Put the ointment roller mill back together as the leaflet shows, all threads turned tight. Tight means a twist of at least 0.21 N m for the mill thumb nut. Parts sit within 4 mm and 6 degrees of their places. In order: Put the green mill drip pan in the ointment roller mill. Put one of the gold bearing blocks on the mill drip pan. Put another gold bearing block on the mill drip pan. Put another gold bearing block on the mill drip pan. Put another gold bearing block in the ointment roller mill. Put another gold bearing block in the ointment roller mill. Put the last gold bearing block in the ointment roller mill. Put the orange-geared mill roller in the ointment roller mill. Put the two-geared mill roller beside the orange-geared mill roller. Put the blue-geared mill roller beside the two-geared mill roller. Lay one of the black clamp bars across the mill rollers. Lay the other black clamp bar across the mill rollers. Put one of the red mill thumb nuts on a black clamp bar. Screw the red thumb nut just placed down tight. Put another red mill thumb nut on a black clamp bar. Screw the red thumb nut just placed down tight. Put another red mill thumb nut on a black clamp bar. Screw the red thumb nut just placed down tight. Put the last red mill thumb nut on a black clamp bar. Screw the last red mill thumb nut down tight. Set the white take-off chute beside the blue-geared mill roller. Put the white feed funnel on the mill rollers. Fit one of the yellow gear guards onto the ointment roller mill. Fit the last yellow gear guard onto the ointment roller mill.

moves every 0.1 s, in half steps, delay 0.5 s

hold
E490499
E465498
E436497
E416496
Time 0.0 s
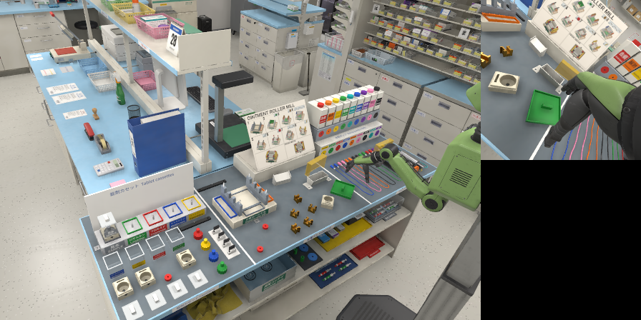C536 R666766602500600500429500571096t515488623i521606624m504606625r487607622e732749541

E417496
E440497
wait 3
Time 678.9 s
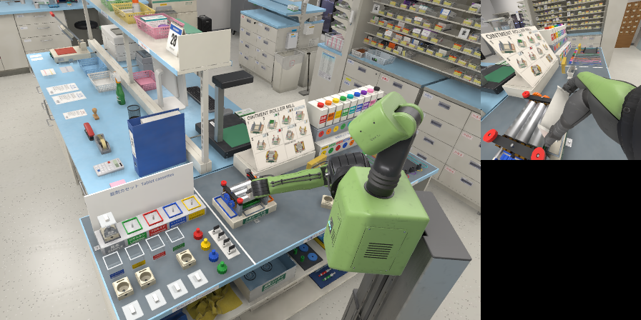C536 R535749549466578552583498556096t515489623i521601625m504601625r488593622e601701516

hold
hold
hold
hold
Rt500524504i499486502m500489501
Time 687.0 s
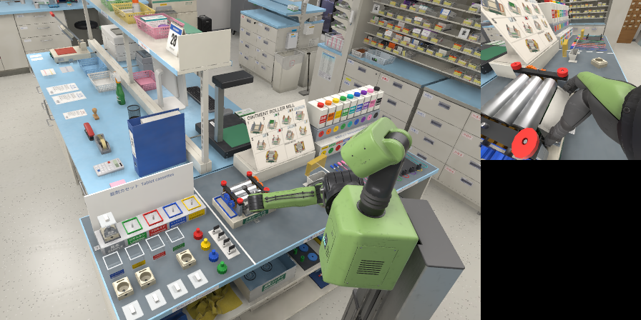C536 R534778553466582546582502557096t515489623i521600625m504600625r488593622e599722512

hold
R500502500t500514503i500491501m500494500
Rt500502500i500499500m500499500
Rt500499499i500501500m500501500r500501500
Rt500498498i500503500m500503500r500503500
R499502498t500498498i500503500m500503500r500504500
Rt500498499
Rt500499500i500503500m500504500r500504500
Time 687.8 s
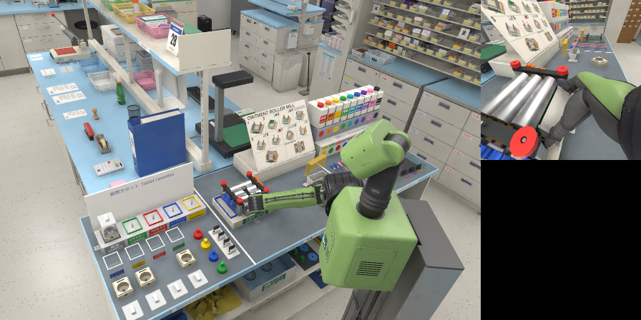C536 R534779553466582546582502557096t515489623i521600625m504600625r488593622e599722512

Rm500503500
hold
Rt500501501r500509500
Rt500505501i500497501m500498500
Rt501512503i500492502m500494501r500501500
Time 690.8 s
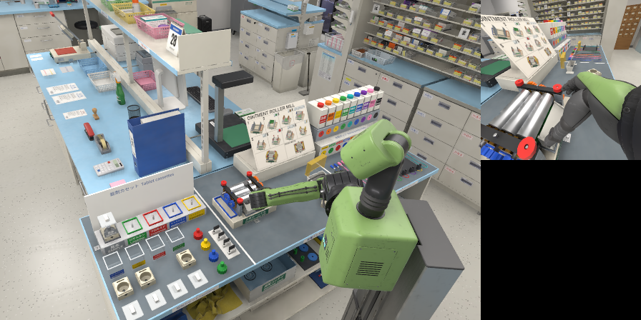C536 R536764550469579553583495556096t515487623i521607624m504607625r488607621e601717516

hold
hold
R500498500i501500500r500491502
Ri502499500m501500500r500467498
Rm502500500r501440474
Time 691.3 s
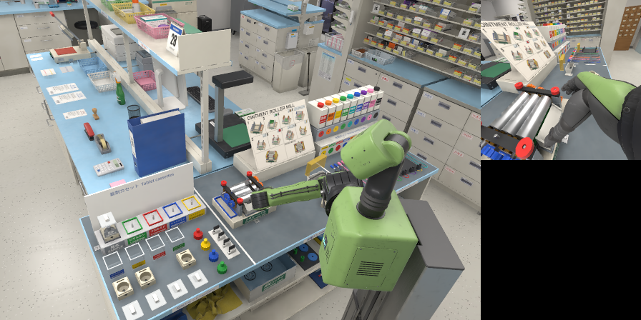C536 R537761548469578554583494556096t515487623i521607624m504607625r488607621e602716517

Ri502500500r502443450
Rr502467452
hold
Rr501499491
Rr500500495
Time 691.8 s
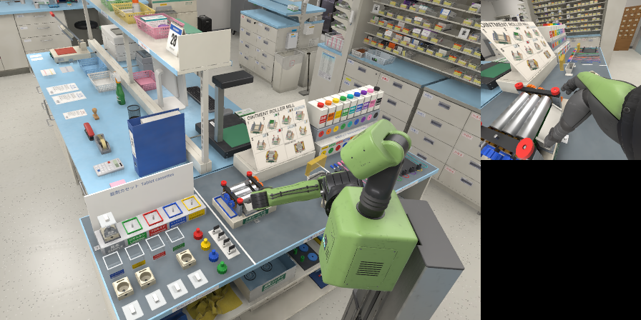C536 R537761548469578554583494556096t515487623i523605624m505607625r488573618e602716517

Rr500501496
hold
hold
hold
hold
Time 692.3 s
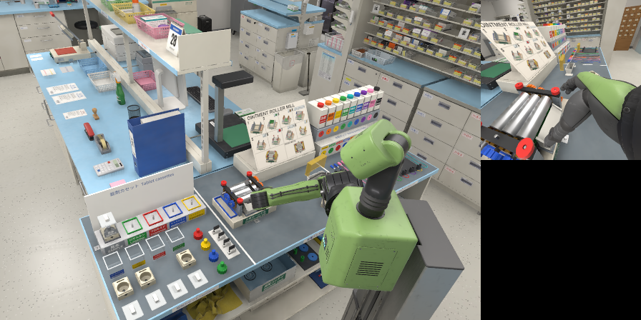C536 R537761548469578554583494556096t515487623i524606624m506607625r490540570e602716517

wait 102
R494496499499496498500t500505501i500497501m500497500
R488490497499490496500t500515501i500486501m500489500
R479484496498484494500t500516501i500484501m500487500
R474480495498482491500t500514500i500487500m500487500
R471476495497484490500t500512500i500489500m500487500
R472476493498488491500t500507500i500494500m500488500
R482486496499492496500t500505500i500495500m500495500
R494494499t500501500i500499500
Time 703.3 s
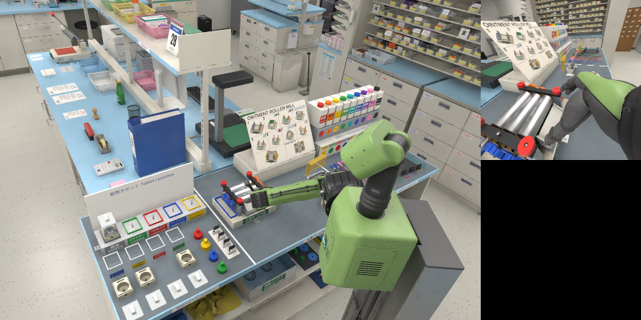C536 R535760547468579552580493560087t515497624i524597626m506600625r490541566e601715518

Rt500506500i500497500m500499500r500500499
Rt500501500i500498500m500497500
Rt500507500i500496500m500496500 B500500501
Rt500498500i500499500m500498500 B500500507
Rr500500501 B500500518
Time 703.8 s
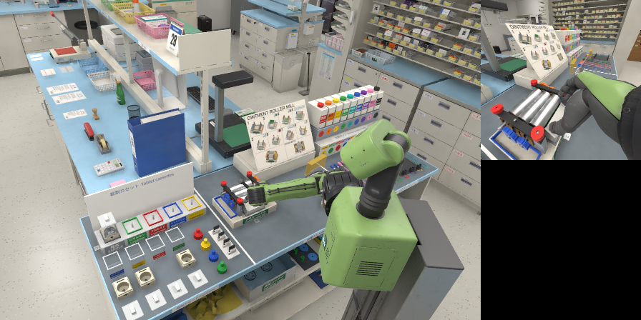C536 R529755546468582547572489569058t515511624i524584625m506584625r490541566e598715519

Ri500501500 B500500532
R496500498 B500500545
B500500556
B500500564
R499498498500500500500 B500500571
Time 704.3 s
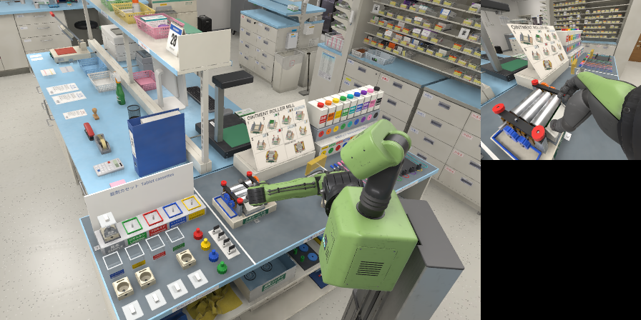C536 R529755546467582547572489569051t515515624i524581625m506581625r490541565e597715519

B500500575
B500500577
R499500498 B500500577
B500500575
B499500569
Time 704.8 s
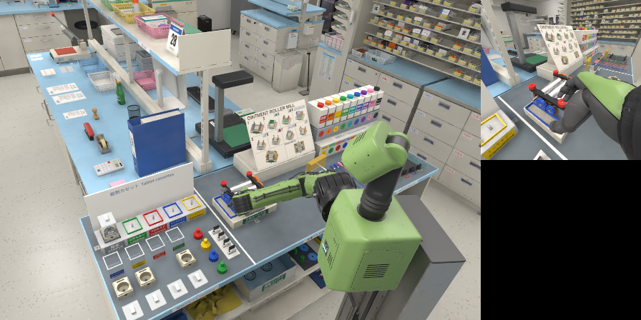C536 R503755529459582539557489582054t515512624i524581625m506581625r490541566e573715515

R502500500 B499500560
B500500551
B500500540
R500500500 B500500528
B500500514
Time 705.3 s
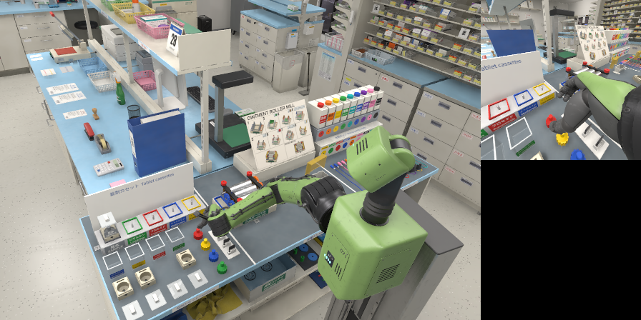C536 R475755499450582527534490593054t515512624i524581625m506581625r490541566e549715505

R502500504 B499500504
B495500499
R502500502 B489500499
B483500499
B478500500
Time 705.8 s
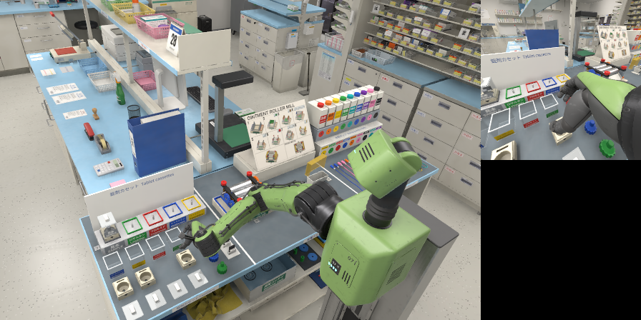C536 R461755476446582518517489598054t515512624i524581625m506581625r490541566e533715495

B473500501
B468500501
B463500501
B458500500
B453500500
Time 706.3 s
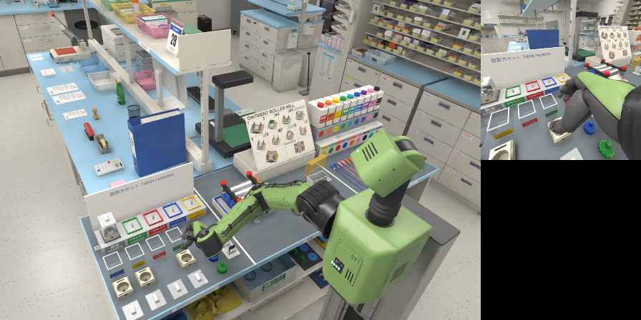C536 R464755478446582518517489598054t515512624i524581625m506581625r490541566e536715497

B449500500
B446500500
B442500500
B438500499
B435500499
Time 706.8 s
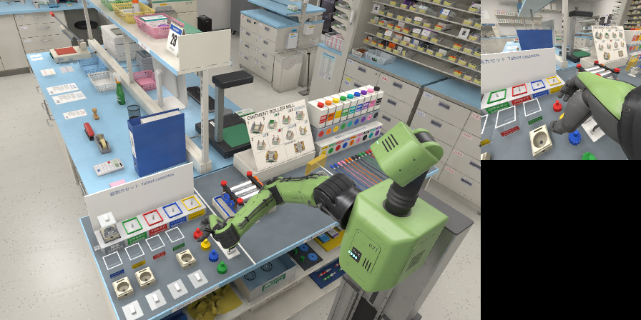C536 R479755488446582518517489598054t515512624i524581625m506581625r490541566e551715507

B433500499
B430500499
B428500499
B426500499
B425500499
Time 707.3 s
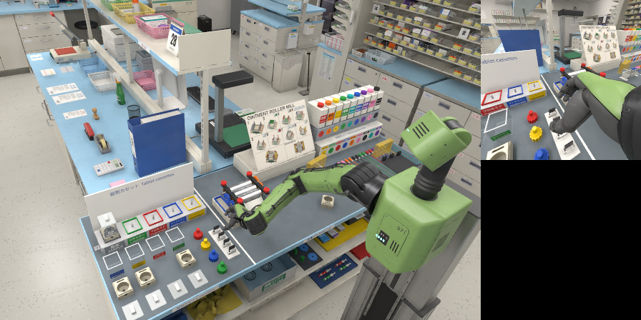C536 R507755506446582518517489598054t515512624i524581625m506581625r490541566e582715527

B424500499
B424500499
B424500499
B425500499
B425500500
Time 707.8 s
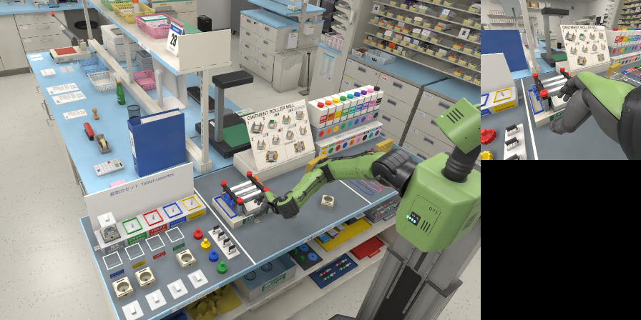C536 R539755527446582519517489598054t515512624i524581625m506581625r490541566e615715548

B426500500
B428500499
B430500499
B432500499
B434500499
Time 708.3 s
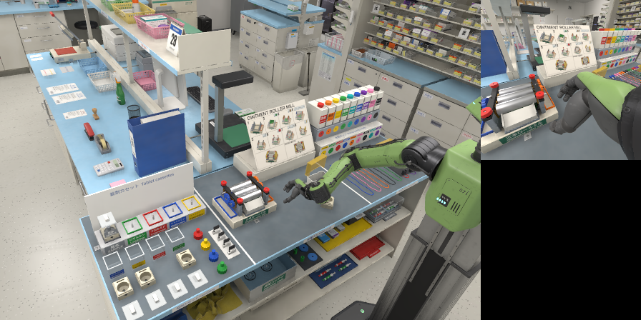C536 R574755550446582519518489598054t515512624i524581625m506581625r490541566e649715570

B437500499
B441500499
B445500500
B449500500
B453500500
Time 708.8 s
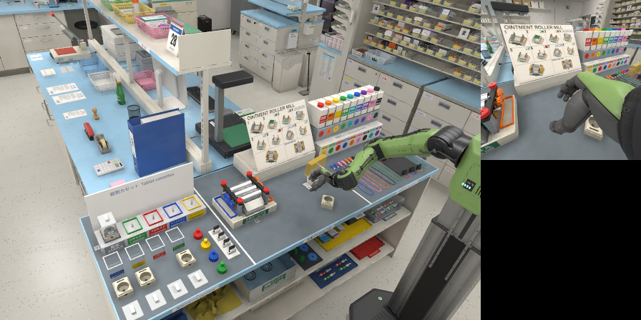C536 R605755571446582519518489598054t515512624i524581625m506581625r490541566e680715591

B457500499
B461500499
B467500499
B472500500
B477500500
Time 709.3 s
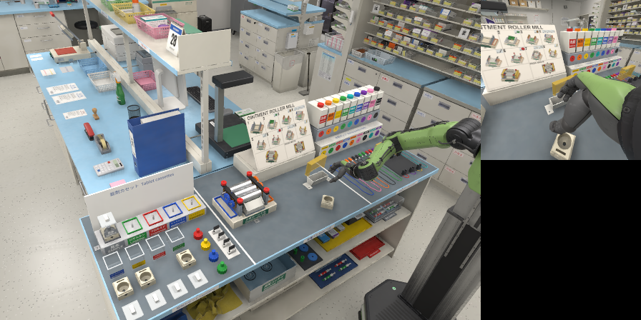C536 R631755587446582519518489598054t515512624i524581625m506581625r490541566e704715606

B482500500
B488500500
B494500500
hold
hold
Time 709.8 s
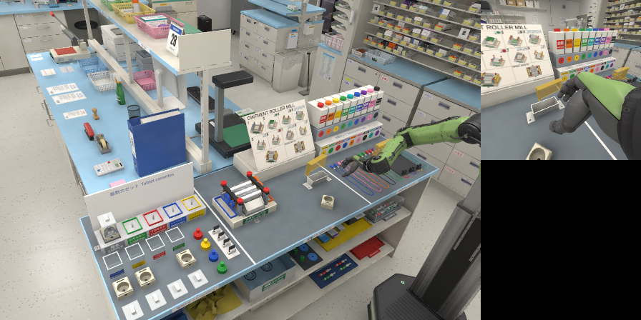C536 R647755597446582519518489598054t515512624i524581625m506581625r490541566e719715616

hold
hold
hold
R488508510502492498500
R473516521506484496500
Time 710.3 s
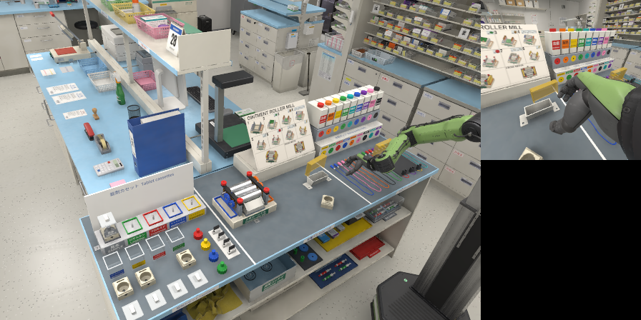C536 R650755600446582519518489598054t515512624i524581625m506581625r490541566e722715618

R461524535510476492500
R455530543512470490500
R455530547512466490500
R457528547512466492500
R457524547512466490500
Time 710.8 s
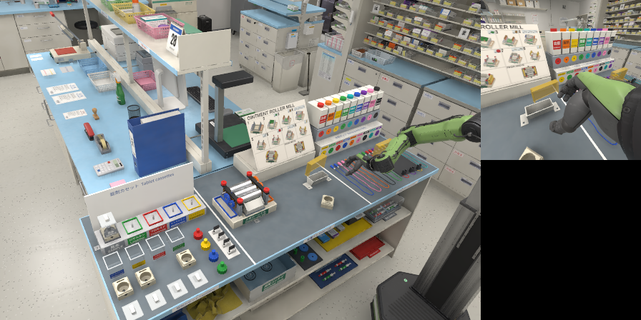C536 R649755600446582518516489598054t515512624i524581625m506581625r490541566e722714618

R459522547512466490500
R463520545512466490500
R467516545512468490500
R471510539512470490500
R475506531510474492500
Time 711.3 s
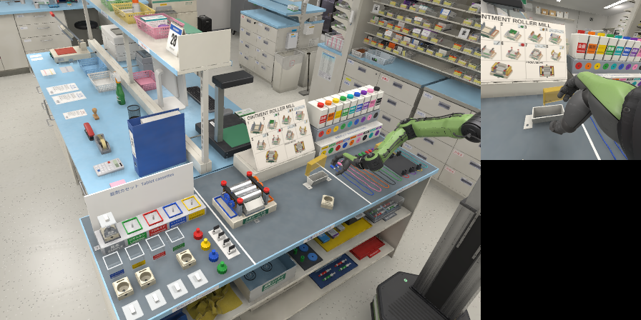C536 R638763611449585513488478597055t515512624i524581625m506581625r490541566e721706624

R483504522508480494500
R488502516506486496500
R494500508504492498500
hold
hold
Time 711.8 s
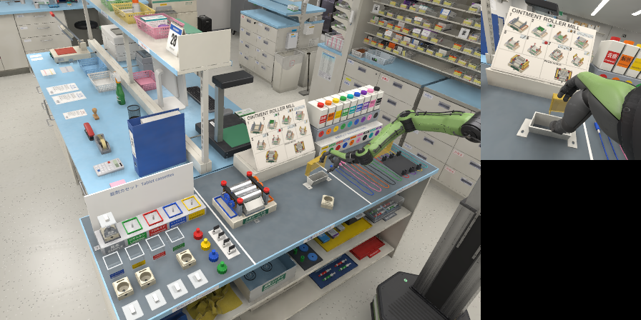C536 R628768623454589508458471586055t515512624i524581625m506581625r490541566e719698627

R500498498500500500500
hold
hold
R502516500498502498500
R504536502498504494500
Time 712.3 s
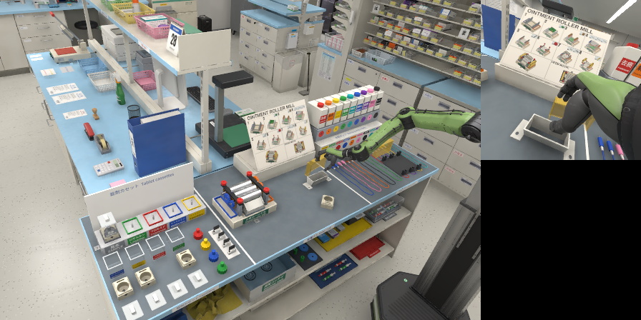C536 R626769627457590507447469579055t515512624i524581625m506581625r490541566e718695628

R504556502496504490500
R500568500494502488500
R494568498494502490500
R490558498494502492500
R490544500496500494500
R490530500498500496500
R494514500498500498500
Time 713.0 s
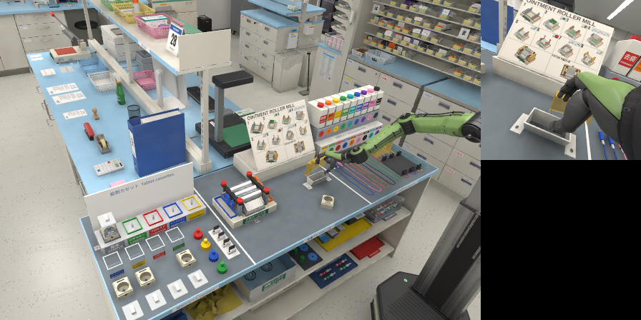C536 R626776627461592506447473581055t515512624i524581625m506581625r490541566e720703625

hold
hold
Rt500505500i500496500m500496500
Ri500495500m500495500
R500500500t500505500i500495500
